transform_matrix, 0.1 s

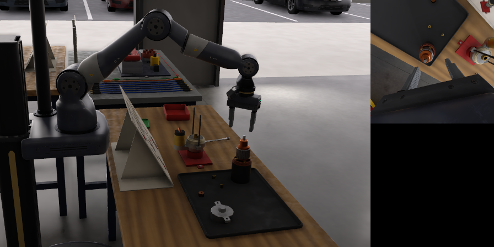R 634 -196 215, -1 1 -100, -77 64 1, 66. Base. Camera 40 -1538 783, 26 90 -36, 97 -26 4
matrix: -0.640 -0.768 -0.009 0.634 -0.768 0.640 0.008 -0.196 0.000 0.012 -1.000 0.215; gripper: 0.066
base: 0.000 0.000 0.000

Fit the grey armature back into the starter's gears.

matrix: -0.641 -0.768 -0.004 0.644 -0.768 0.641 0.003 -0.213 0.000 0.005 -1.000 0.210
